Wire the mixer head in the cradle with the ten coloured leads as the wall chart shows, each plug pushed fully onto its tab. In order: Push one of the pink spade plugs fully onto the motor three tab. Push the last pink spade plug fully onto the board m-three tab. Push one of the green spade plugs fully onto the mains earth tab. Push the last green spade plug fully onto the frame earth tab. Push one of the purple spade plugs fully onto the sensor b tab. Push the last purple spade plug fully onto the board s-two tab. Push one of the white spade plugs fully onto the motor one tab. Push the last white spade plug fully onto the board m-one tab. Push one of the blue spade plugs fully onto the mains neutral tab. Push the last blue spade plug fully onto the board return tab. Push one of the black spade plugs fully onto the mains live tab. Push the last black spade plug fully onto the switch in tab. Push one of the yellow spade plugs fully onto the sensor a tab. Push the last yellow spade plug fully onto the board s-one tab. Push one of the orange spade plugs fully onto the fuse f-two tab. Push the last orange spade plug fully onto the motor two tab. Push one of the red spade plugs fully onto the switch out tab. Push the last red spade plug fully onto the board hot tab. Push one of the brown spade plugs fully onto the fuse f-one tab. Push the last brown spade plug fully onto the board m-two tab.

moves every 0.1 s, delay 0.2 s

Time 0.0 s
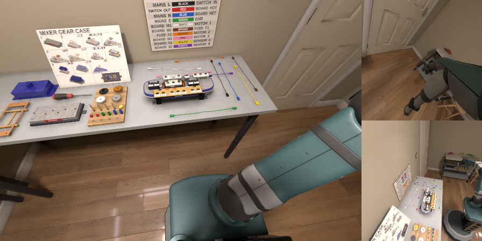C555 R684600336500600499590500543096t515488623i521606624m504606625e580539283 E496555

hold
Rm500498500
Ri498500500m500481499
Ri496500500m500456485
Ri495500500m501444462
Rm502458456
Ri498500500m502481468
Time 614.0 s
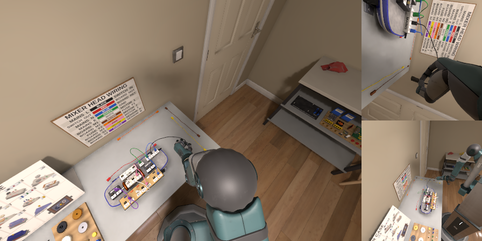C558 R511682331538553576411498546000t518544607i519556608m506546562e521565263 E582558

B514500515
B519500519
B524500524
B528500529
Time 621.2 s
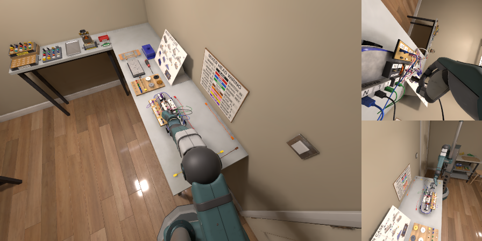C558 R491688384536553577410499543000t518544607i519555608m506546562e516593275 E582558

Rt504519486i504482488m500500498
Rt503515489i503486491
R500500500t503514491i503487492m500499500
R502497501t502514490m500500501
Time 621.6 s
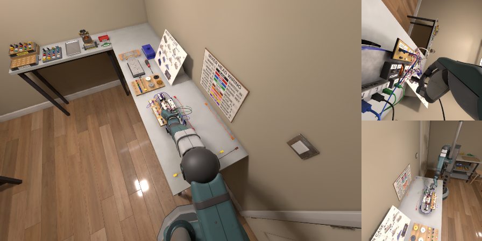C558 R490688386536553577410499543000t518544607i519555608m506546561e516595276 E582558

R505493503m500500502
R508489504500501500500
R510487504500502500500
R509488504
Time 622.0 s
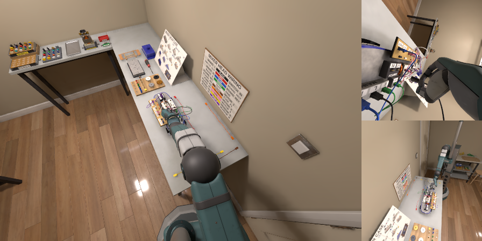C558 R491687387536553577410499543000t517544607i518556609m506545561e516594275 E582558

R507491503
R504495502
hold
R501499500
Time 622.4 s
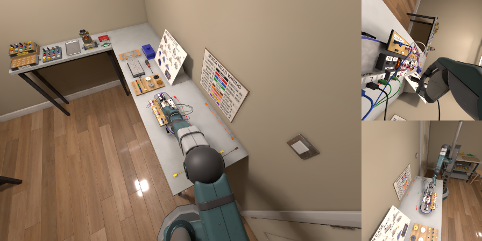C558 R494682389538553576411499545000t517544607i518556609m506545562e518591275 E582558

hold
hold
B500500501
B500500511
B500500526
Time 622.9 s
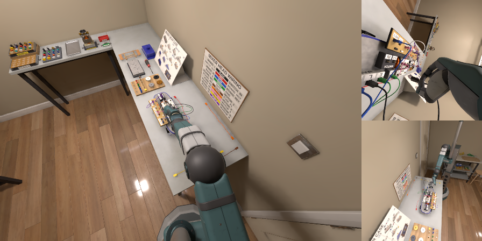C558 R495682389538553576411499545000t517544607i518556609m506545562e518591275 E582558

R498500499 B500500538
B500500537
B500500524
R502499500 B504500512
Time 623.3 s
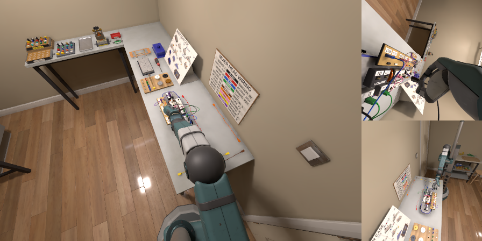C558 R494682389538553576411499545000t517544607i518556609m506545562e519591275 E582558

R502499500 B515500513
B529501525
R501500500 B543501538
B553502546
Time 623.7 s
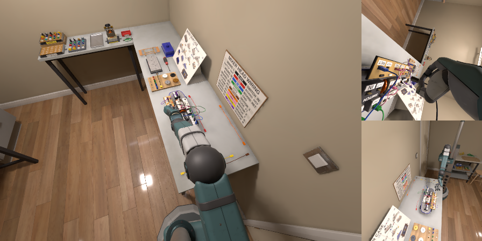C558 R495682389538553576411499545000t517544607i518556609m506545562e518591275 E582558

R500500500 B559503553
B560503556
B558503553
B552502548
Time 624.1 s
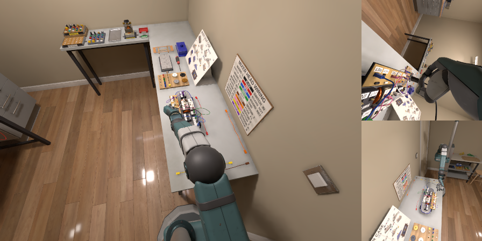C558 R494682389538553576411499545000t517544607i518556609m506545562e516591275 E582558

B542502539
B529501527
R498500500 B515500513
R501500500
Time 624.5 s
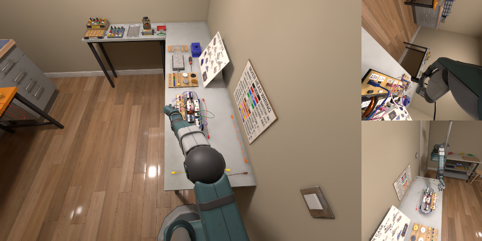C558 R494682389538553576411499545000t517544607i518556609m506545562e516591275 E582558

hold
hold
hold
hold
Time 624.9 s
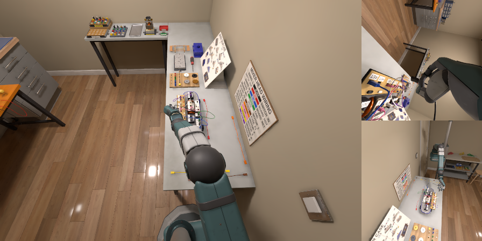C558 R495682389538553576411499545000t517544607i518556609m506545562e518591275 E582558

R509500498500501500500 B500500500
R518501496500502499500
R530502495500504499500
R538503493499505499500
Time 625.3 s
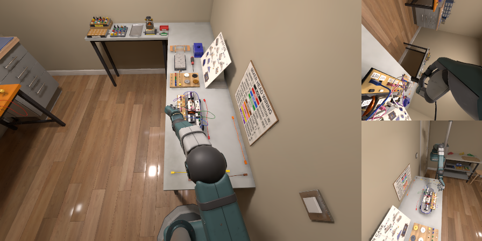C558 R498682388539553575412499547000t517544607i518556609m506545562e520590275 E582558

R539504493499505499500
R537506494500505499500
R532509496500504499500
R525511498500503499500
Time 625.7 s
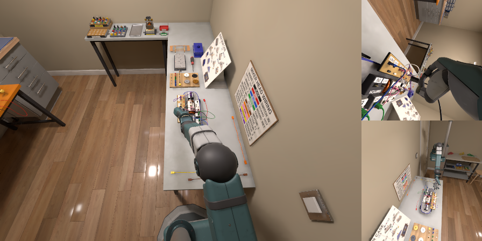C558 R512684385544553572415501552000t517544607i518556609m506545562e524587276 E582558

R518510499500503499500
R511508499
R505505500
R502502500
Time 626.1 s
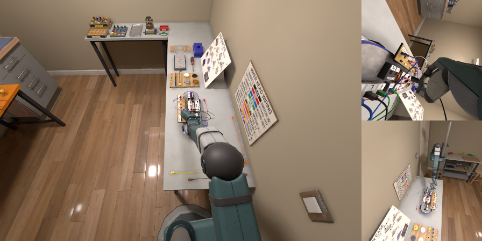C558 R522688384548552570417502556000t517544607i519556609m506545562e529589277 E582558

hold
hold
R501503501499501501500
R501508503499501502500
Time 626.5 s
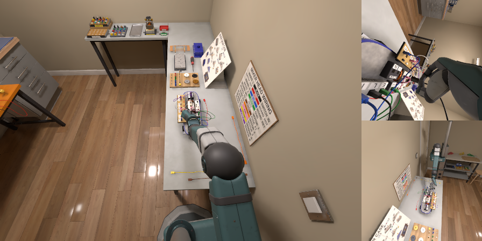C558 R522689384548552570417502556000t517544607i519556609m506545562e529590277 E582558

R501513503499501502500
R501516503
R501518501
R500516500
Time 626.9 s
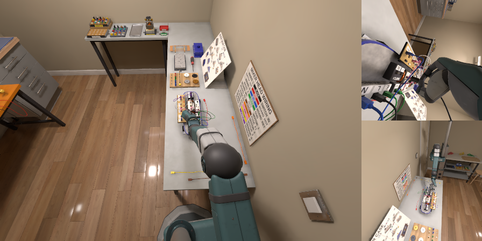C558 R523693386548554569418501557000t517544607i519556609m506545562e529593278 E582558

R500514497500500501500
R500510496
R500507496500500500500
R500505498
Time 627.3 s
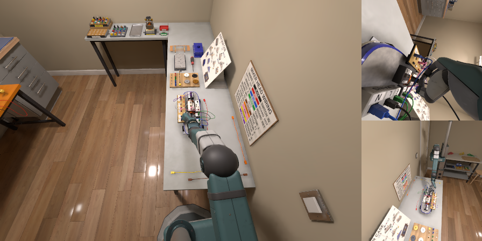C558 R523700385548555568418500558000t517544607i519556609m506545562e529599279 E582558

R500504500
R500503500
Rt503516489i503485490
Rt503518486i504483488
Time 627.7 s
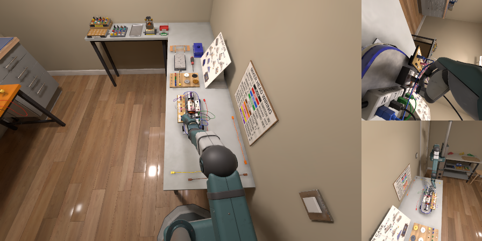C558 R523701385548555569418500557000t517544607i518556609m506545562e529600279 E582558

Rt504521484i505481486
Rt505523482i505479484
Rt505525479i506477481
Rt506527476i506475479
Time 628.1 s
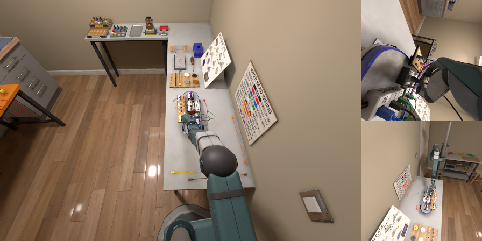C558 R523701385548555569418500557000t517544607i519555608m506545562e529600280 E582558

hold
hold
R501502500
R501502501
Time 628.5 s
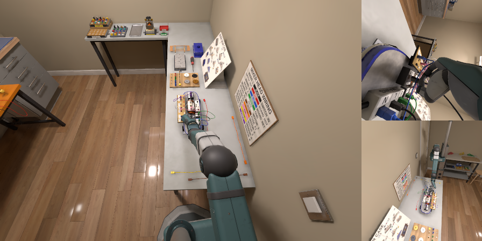C558 R523702385548555568418500557000t518544607i519555608m506545562e529600280 E582558

R502502501
hold
hold
hold
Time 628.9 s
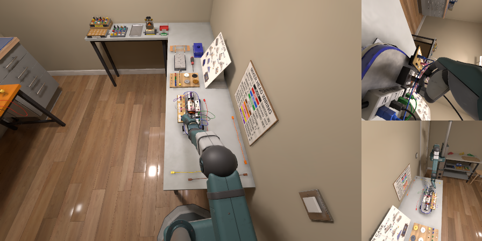C558 R523702385548555568418500558000t518544607i519555608m506545562e529601280 E582558

hold
R500504499
R500507498
R500508498
R500509498
hold
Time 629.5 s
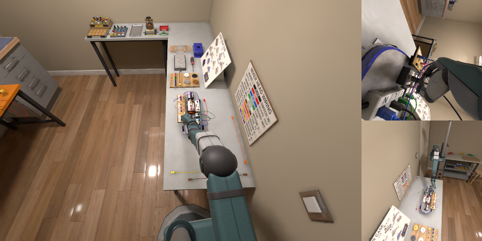C558 R523702385548554569418500557000t517544607i519555608m506545562e529601280 E582558

hold
Rt506526477
hold
hold
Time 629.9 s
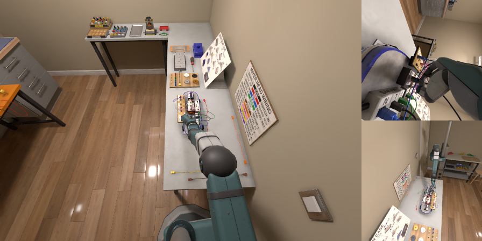C558 R523702385548554569418500557000t517544607i519555608m506545562e529601280 E582558

R501509500
R501509501
hold
R502509500
R502508497
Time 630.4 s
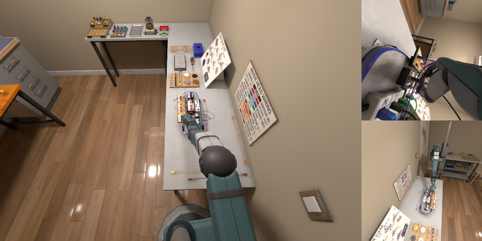C558 R522702386548554569418500557000t517544607i519555608m506545562e529602280 E582558

R502507495
R502507496
R502507499
R501507502
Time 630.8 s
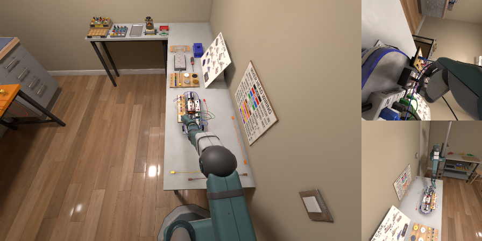C558 R523703384548554569418500557000t517545607i519555608m506545562e529601280 E582558

R501507504
hold
hold
R502506498
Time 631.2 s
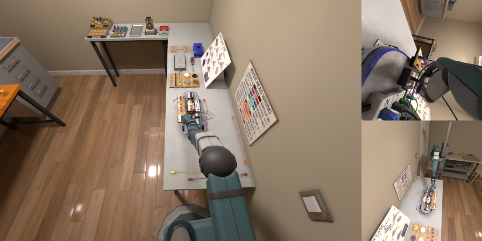C558 R523703385548554569418500557000t517545607i519555608m506545562e529602280 E582558

R502506495
hold
hold
R501506500
